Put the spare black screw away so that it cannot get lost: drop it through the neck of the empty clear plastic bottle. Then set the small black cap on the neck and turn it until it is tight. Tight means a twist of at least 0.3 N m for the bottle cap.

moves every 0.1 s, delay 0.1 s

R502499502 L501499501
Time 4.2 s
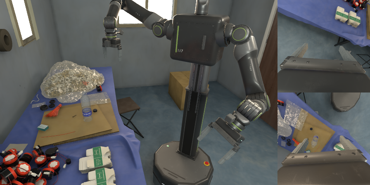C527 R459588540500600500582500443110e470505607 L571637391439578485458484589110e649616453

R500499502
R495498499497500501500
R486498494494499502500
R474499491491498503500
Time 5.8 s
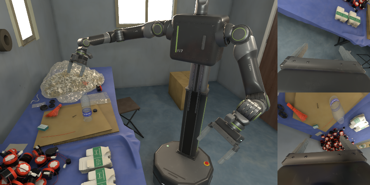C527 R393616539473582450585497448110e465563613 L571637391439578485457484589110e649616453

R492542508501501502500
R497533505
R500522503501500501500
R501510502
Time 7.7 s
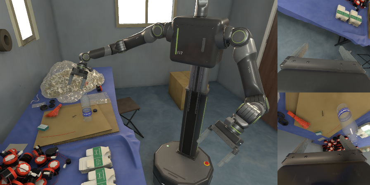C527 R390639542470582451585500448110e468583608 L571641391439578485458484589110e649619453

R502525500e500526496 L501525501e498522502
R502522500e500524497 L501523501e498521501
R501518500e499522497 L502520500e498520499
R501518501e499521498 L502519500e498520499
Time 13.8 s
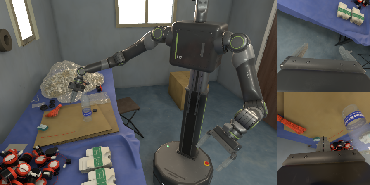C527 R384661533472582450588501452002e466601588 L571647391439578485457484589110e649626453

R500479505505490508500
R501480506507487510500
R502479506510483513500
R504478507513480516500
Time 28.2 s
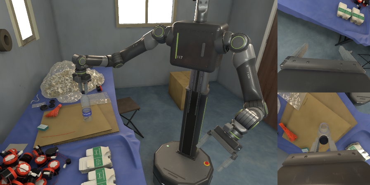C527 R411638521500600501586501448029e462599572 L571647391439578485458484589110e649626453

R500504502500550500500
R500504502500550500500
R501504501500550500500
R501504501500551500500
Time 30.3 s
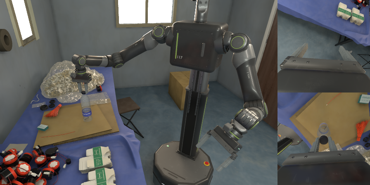C527 R411639521500600500401500514029e462599572 L571647391439578485458484589110e649626453

L491495501501498505500
L488493501501497508500
L486491500501495510500
L484490500502494512500
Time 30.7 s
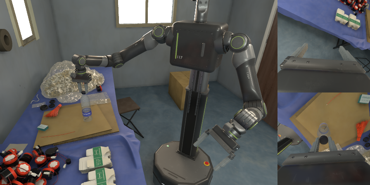C527 R411639521500600500401500514029e462599572 L567645391433573483456479587110e649627454

L482487499502494513500
L481485499503493515500
L480482498504492517500
L481479498504491519500
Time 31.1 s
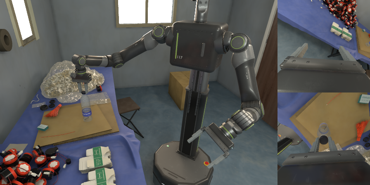C527 R411639521500600500401500514029e462599572 L559639390422558478453467582110e647629456

L482477497505490521500
L483474496507489523500
L486471494508488524500
L490470492509487526500
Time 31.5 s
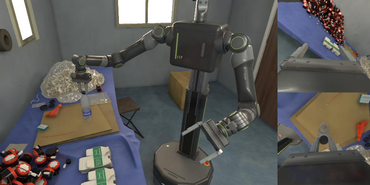C527 R411639521500600500401500515029e462599572 L551629388411534469455446571110e644631460

L494469491510487528500
L499469490511486529500
L505471488513486530500
L511472486514485531500
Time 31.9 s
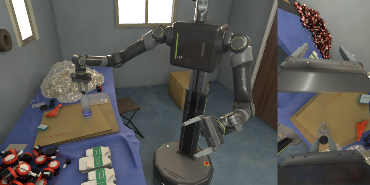C527 R411639521500600500401500515029e462599572 L548616384412502453471420552110e641634465

L518476484515484532500
L524480484515483533500
L531487484516483534500
L536493485517482535500
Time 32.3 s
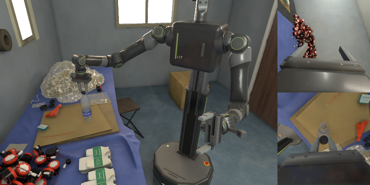C527 R411639521500600500401500515029e462599572 L555606377432475431506404529110e637636470

L541501487517481536500
L544511490518480536500
L546520494518479536500
L544530497520478536500
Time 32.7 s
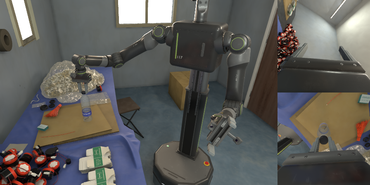C527 R411639521500600500401500515029e462599572 L573607371471469409552416512110e633639477

L535543499523479539500
L514553499527483539500
L488554498528490535500
L467548499528497531500
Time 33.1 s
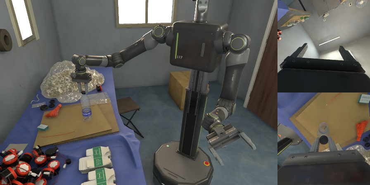C527 R411639522500600500401500515029e462599572 L587625370511499401588455510110e625639481

L454542503527500528500
L447536509527502525500
L444531515528503524500
L444525520528503524500
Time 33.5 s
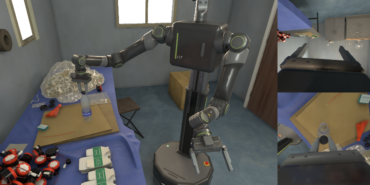C527 R411639521500600500401500514029e462599572 L568645371504543410600495502110e612635476

L446518524528502523500
L450510525528500522500
L454503527528499521500
L459497528528498519500
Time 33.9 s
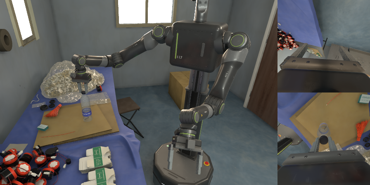C527 R411639521500600500401500514029e462599572 L543653381481574436595530506110e602630469

L463491530529498516500
L466486531528499514500
L469481531527500512500
L473478532526501509500
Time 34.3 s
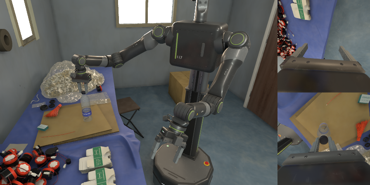C527 R411639521500600500401500514029e462599572 L525650394461587470585547526110e596623461

L477475532525501507500
L481472531523502507500
L485471529521503505500
L488471527520504504500
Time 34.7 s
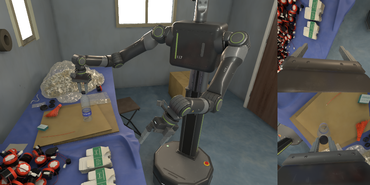C527 R411639521500600500401500514029e462599572 L513640409450586505580544542110e591616454

L491471526519504503500
L494472523517504502500
L496473521515505501500
L498475519513505501500
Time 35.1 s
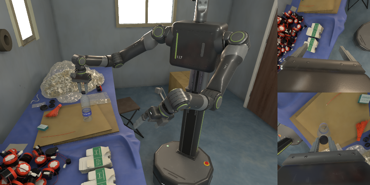C527 R411639521500600500401500514029e462599572 L508627420447579532581534548110e588610450

L500477517511504500500
L500479514509504500500
L501482512508504500500
L502486510507503500500
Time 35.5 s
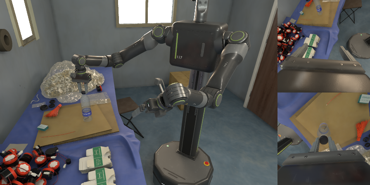C527 R411639521500600500401500515029e462599572 L507617428450572548584526548110e586605447

L502489507505503500500
L502492505503502500500
L501495503
hold
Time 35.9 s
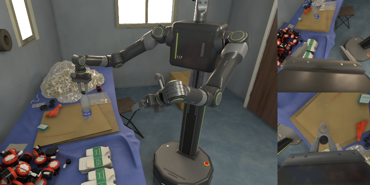C527 R411639521500600500401500515029e462599572 L508612431452568556586522546110e585603446

hold
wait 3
L502499501
hold
L502499500
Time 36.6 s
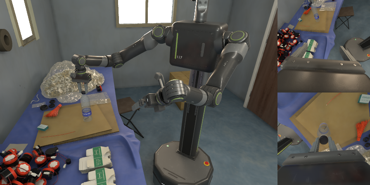C527 R411639521500600500401500515029e462599572 L508611432452568556586522547110e585603446

hold
hold
R504494500 L501500501501501500500
R507485498
R513477493499497500500
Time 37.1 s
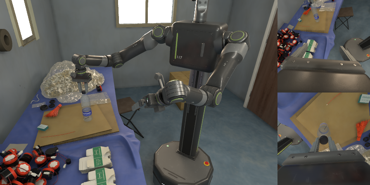C527 R412637521500600500401500515029e462599573 L507612432453567557586522546110e585603445

R521473487498493500500
R527476484496485500500
R529482481494477500500
R530486479492471500500
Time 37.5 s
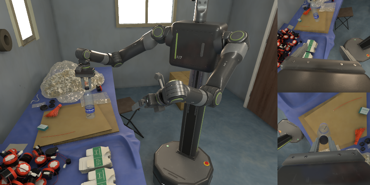C527 R421627515500600495400500497029e462598573 L508611431453567557586522546110e585603445

R531487478490467500500 L501499501
R533488477488462502500
R534489476487459504500
R534489477486458506500
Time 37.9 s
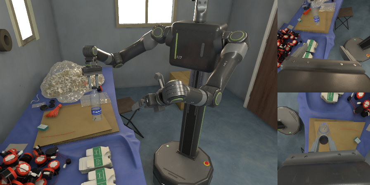C527 R435622505504598481416493446029e463600574 L508611432453567557586522546110e585603445

R533490477485458508500
R532491477485459510500
R532491478485460512500
R532491478484461514500
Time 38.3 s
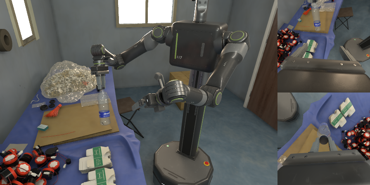C527 R449618495509593463467468411029e465603575 L508611432453567557586522546110e585603445

R532491478484461515500 L501500501500500501497
R532491477483462517500 L498506506
R533492477483464519500 L493513512500500500489
R534492477484467520500 L487519519
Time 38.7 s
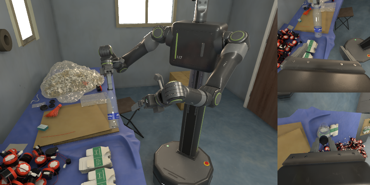C527 R463615485514584447530445422029e469609574 L507614433452567557586522546110e585604446

R533491478485471519500 L483524523500500500485
R531492479486475517500 L483526524
R531493480488479515500 L484525522500500500497
R530493481491485511500 L487521519
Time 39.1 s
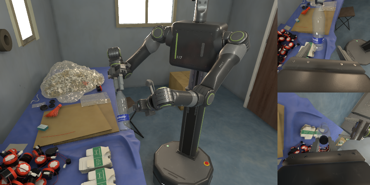C527 R477612475517574435572446457029e476617566 L498624443453567557586522546088e580607455

R529493481494490508500 L489517516
R524495485497494504500 L491514513
R518497489499498501500 L494511511
R510498495 L495508509
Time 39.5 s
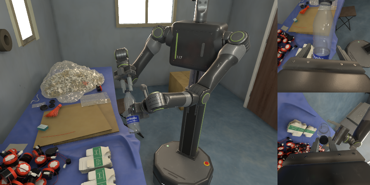C527 R488610467519571432582451472029e486624554 L493632449453567558586522546088e577609461

L496506507
R501499501 L499503504
R501499501500500501500
R502499500
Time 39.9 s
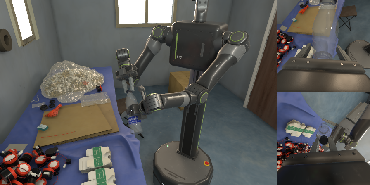C527 R489610467518571432582451472029e489625551 L491635452453567557586522546088e576609463

hold
hold
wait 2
R501500501 L502498501
hold
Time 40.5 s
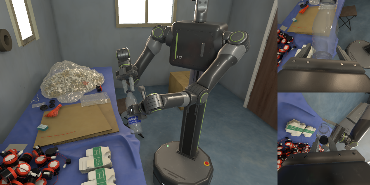C527 R489609467518571432583452472029e489625551 L491635451453567557586522546088e576609463

L502499501
R502499500
hold
L502499501500500500494
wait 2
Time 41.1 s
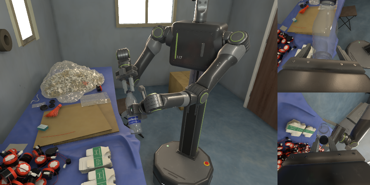C527 R489610467518571432583452472029e489626551 L491635452453567557586522546088e576609463

hold
L502499500500500500494
hold
L502499501500500501494
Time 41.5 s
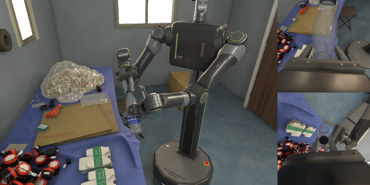C527 R489610467518571432583452472029e489626551 L491635452453567557586521546076e576609463

hold
L501499501500500500494
hold
L502499500500500500494
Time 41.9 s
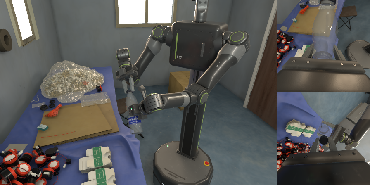C527 R489610467518571432583452472029e489626551 L491635452452567557586522546064e576609463

hold
L502499501500500500494
L502499501
L502499501500500500494
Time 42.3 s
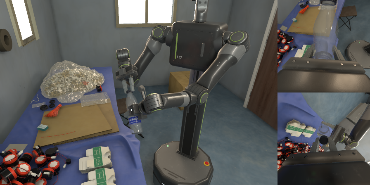C527 R489610467518571432583452472029e489626551 L491635452453567557586522546060e576609463

hold
L502499501500500500504
hold
hold
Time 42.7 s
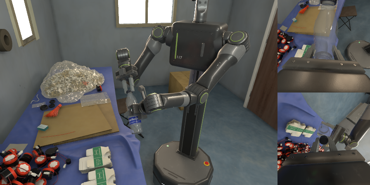C527 R489610467518571432583452472029e489626551 L491635452453567557586522546058e576609463

R501499500503514487500
R501499500506528474500 L502499500499500500504
R501499500507532471500
R502499500507532471500 L502499501500500501500
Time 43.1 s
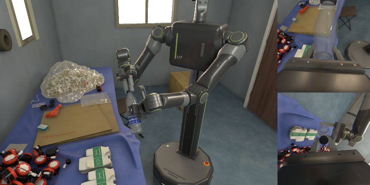C527 R489610467518571432564439453029e489626551 L491635452453567557586522546058e576609463

R501499500507532470500
R501499500507532470500
R501499501507532470500
R501498500507531470500
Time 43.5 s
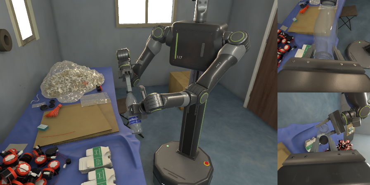C527 R489610466518571432502430428029e489626551 L491635452452567557586522546058e576610464

R501498500506528473500
R501499500506525476500
R501499501505525477500
R501499501505523479500
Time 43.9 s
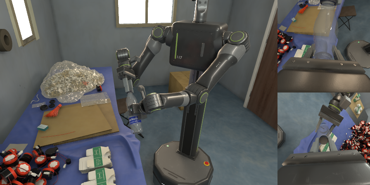C527 R489610466519571432446449432030e489626551 L491635452454567558587521546058e576609463

R502499500503514487500 L502499500500500501504
hold
hold
R501499501500501499500
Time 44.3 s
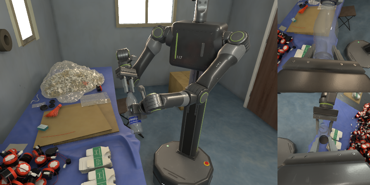C527 R489610466518571432425465444029e489626551 L491635452454567558587521545056e576609463

L502499501
hold
hold
hold
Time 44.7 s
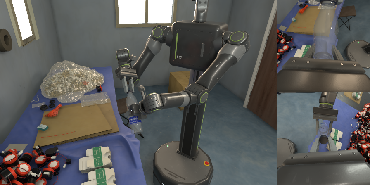C527 R489610467518571432425465444029e489626551 L491635452454567558587521545056e576609463

L501499500499499501534
hold
L502499501500499502500
hold
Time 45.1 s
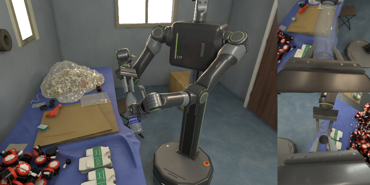C527 R489610467518571432425465444029e489626551 L491635452454568557587521546056e576609463

L502499500
hold
hold
hold
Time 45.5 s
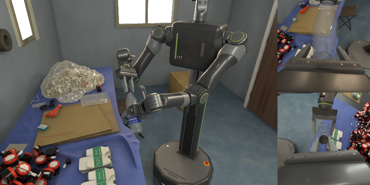C527 R489610467518571432424466445029e489626551 L491635452452567557586522546090e576610464

R497499504501500500500 L504495498
R487500510502500501500 L509488492
R476502518504500502500 L514481485
R467504525507499502500 L519474479
